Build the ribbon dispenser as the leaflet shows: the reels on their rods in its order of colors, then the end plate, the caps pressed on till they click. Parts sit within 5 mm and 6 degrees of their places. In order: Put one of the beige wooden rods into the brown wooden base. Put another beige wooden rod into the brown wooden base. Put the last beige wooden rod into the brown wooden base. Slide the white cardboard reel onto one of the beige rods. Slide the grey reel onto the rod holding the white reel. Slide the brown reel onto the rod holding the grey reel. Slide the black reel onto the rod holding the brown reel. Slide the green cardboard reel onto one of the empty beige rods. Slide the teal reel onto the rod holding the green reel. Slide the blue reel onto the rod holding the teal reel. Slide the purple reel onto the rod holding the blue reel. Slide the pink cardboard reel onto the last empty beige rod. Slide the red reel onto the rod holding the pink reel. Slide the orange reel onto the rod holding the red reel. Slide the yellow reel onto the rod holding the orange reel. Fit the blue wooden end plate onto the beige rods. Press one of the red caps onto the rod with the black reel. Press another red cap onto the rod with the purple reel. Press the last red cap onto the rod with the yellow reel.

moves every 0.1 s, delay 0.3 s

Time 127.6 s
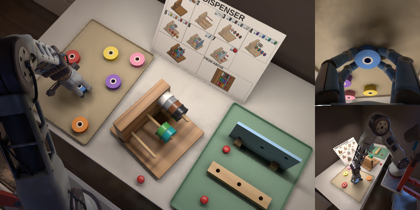C569 R430775376511598513424500565043t519471647i518530647m482530647r482470647e430633319

R505467499500503504500r500520494
R509458495501506508500
R514453491502508512500
R522452485502509515500
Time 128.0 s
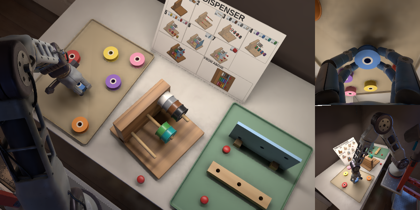C569 R430769376509599513425498566040t519472646i518528646m482528646r482472646e431631316

R529454481502510517500
R535460477502510517500
R538465474502510517500
R541471471502510517500
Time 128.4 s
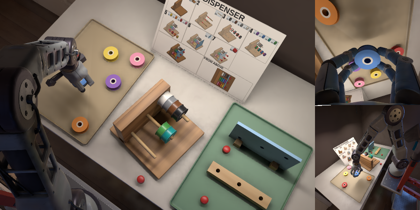C569 R437750371493599516434484574040t518472646i518528646m482528646r482472646e439622298

R543474469502511517500
R545479468502510517500
R546483468502510517500
R547487467502510517500
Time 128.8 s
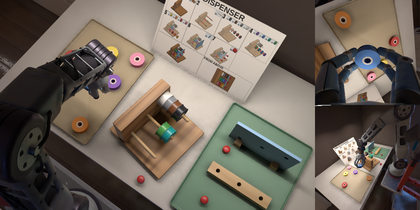C569 R452736360471593522452466581040t518472646i518528646m482528646r482472646e446617280

R547489466502510516500
R548493466502510516500
R548496465502510517500
R548500465502510517500
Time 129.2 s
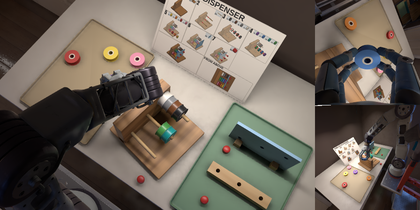C569 R472727346452581533478452585040t518472646i518528646m482528646r482472646e452616273

R548502465502510517500
R548506465501510517500
R548509465501510518500
R546514466502510518500
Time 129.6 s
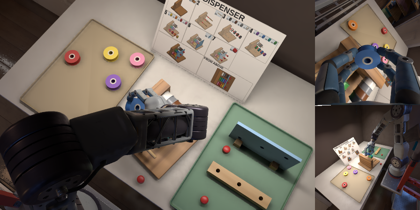C569 R492725332439566544503446584040t518472646i518528646m482528646r482472646e468620274

R545518467502510517500
R543524468502510517500
R541530470502510517500
R536537474502510517500
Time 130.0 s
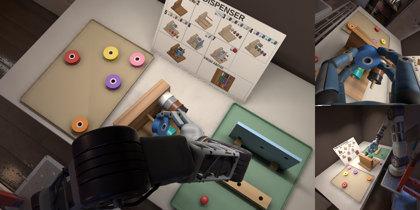C569 R509728320433550555526447581040t518472646i518528646m482528646r482472646e486626272

R529542478503510517500
R520546485503510516500
R512545490502509514500
R505534496501506510500
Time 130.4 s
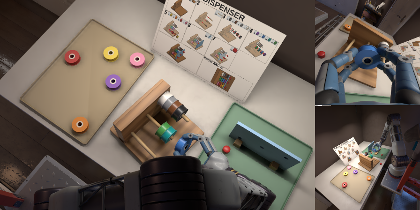C569 R525741308431532566549453574040t518472646i518528646m482528646r482472646e511642265

R502522498500504506500
R500510500
R500504500
hold
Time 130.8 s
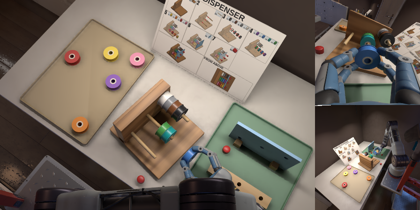C569 R530756305434517574565462566040t518472646i518528646m482528646r482472646e528661259

hold
R496499505501500500500
R491499510501500501500
R484499518501500502500
R480499523502500502500
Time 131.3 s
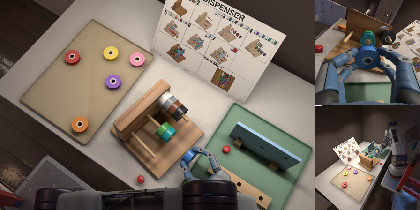C569 R530758305435517574566463566040t518472646i518528646m482528646r482472646e529664259

R479499524
R481499520501500501500
R484499516
R487500513
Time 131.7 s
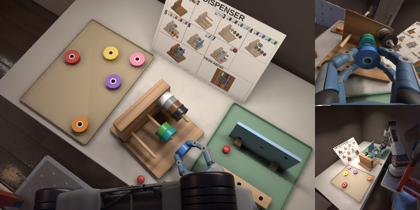C569 R525757312435514575566463565040t518472646i518528646m482528646r482472646e528663263

R488500512
R489500511
R491499509
R494500506
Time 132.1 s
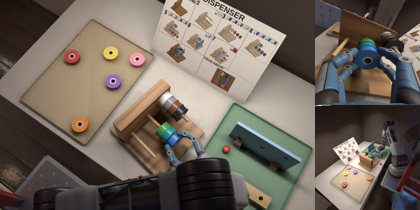C569 R518757319435512575567463565040t518472646i518528646m482528646r482472646e527661269

R497500503
hold
hold
hold
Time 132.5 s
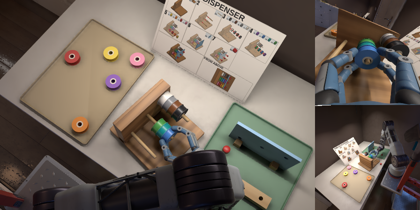C569 R514757323435512575567463564040t518472646i518528646m482528646r482472646e526660272

hold
hold
Ri499481494m499482495r499519494
Rt500510497i499485496m499485496r499516496
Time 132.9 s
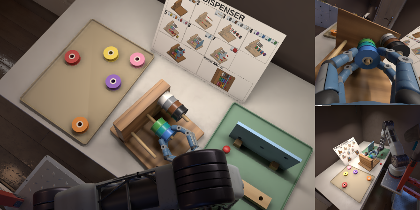C569 R514757323435512575567463564040t518472646i518528646m482528646r482472646e526660272

Rt500504499i500494499m500494499r500506499
R501500499t500499500i500501500m500500501r500499500
Rm500501500
Rt500499500
Ri500501500m500501499r500499500
Rt500498500i500502500m500502500r500498500
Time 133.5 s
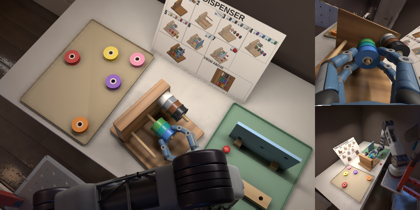C569 R514757323435512575567463564043t519471646i518530646m482529647r482470646e526660272

Rt500493500i500507500m500507500r500493500
Rt500489500i500510500m500510500r500490500
R502500498
R505500495m500505500
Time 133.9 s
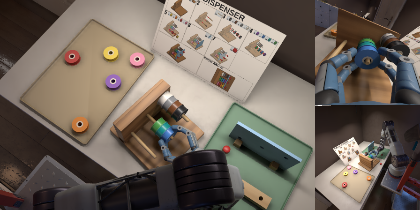C569 R514757323435512575567463564046t519469646i518531646m482531646r482469646e526660272

R510497491500499499500
R513491488499498497500
R513480489498497493500
R509469493497495489500
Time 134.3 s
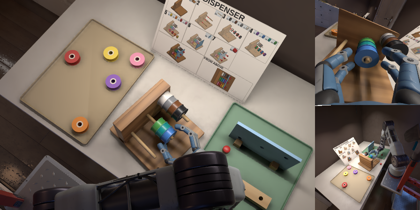C569 R515757321435513575567463565065t519459646i518540646m482540646r482460646e526660271

R501461502496493486500
R493457511495492484500
R485458520494492483500
R479462524494492483500
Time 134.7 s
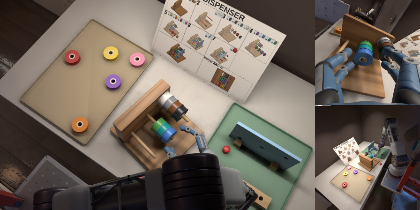C569 R519746318432525569556457571066t519459646i518541646m482540646r482459646e516648269

R475468529495492484500
R473471531495493484500
R470476534495493484500
R469479535495492483500
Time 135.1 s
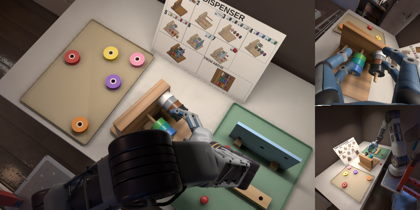C569 R512732325433545560538452579066t519459646i518541646m482540646r482459646e499634273

R468484536495492483500
R467486536495492483500
R466491537495493484500
R466495538495493484500
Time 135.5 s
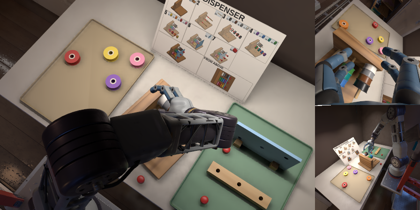C569 R500723339440564548517451586066t519459646i518541646m482540646r482459646e477623277

R466500537495492483500
R466505536495492483500
R467511535495493483500
R468517534495493484500
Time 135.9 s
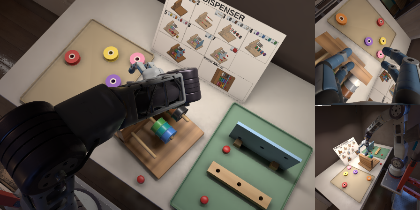C569 R486721354453580537497457590066t519459646i518541646m482540646r482459646e460618278

R471524532495492484500
R473530529495492483500
R477535525496492483500
R480539520496492483500
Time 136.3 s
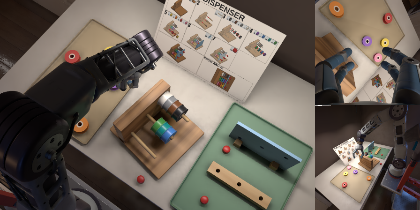C569 R473727368470592525477467592066t519459646i518541646m482540646r482459646e453618282

R484544516495493483500
R486546512495493484500
R490544509496493485500
R493539505497493487500
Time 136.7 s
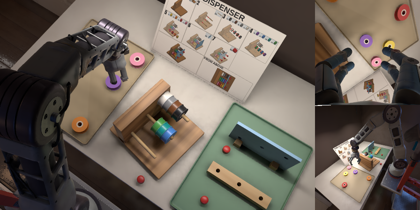C569 R465742377492598516460482590066t519459646i518541646m482540646r482459646e451621295

R495529503498495490500
R497518501498497494500
R499508501499498497500
hold
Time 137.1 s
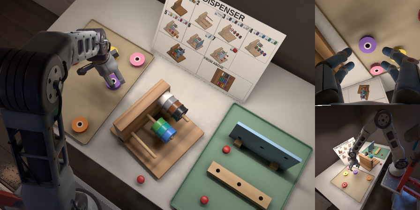C569 R462760380511599510449497586066t519459646i518541646m482540646r482459646e447628310

R500500500
hold
R500501500t500502500i500498500m500498500r500502500
R500506500t500505500i500495500m500495500r500505500
R500513500
R499522500t500505500i500495500m500495500r500505500
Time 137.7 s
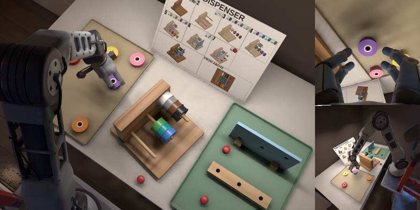C569 R462763381515598509447500585066t519459646i518541646m482540646r482459646e446630314

R499527501t500504500i500495500m500495500r500505500
R499523500t500504500i500495500m500495500r500505500
R499515500t500504500i500495500m500495500r500505500
R499507500t500504500i500495500m500495500r500504500
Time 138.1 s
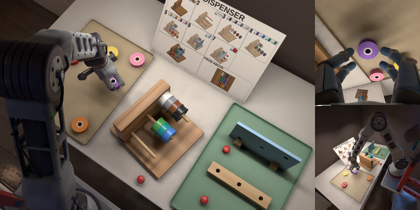C569 R462768381514599509447500585056t519464646i518536646m482536646r482464646e446632318

R500503500t500504500i500495500m500495500r500505500
Rt500504500i500495500m500495500
Rt500501500i500497500m500497500r500503500
Rt500506499i500489498m500490498r500510498
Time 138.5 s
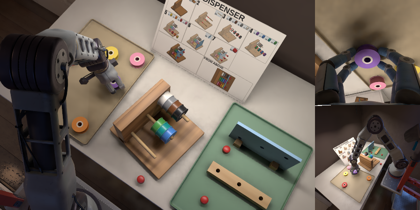C569 R461775381515598509447500585046t519469646i518531646m482530646r482469646e446636323

R500496500t500512497i500481495m500482495r500518495
R500491500t500514497i500479494m500480494r500520494
R501480499501501501500t500513496i500481494
R503469499501503504500
R506458496502505508500i500481494
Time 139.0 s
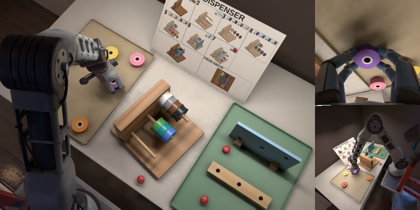C569 R461775381515599509447500585042t519471646i518528647m482527646r482471646e446635322

R509453493503506512500
R512450487505507515500
R517451483505508517500
R522455478505509518500
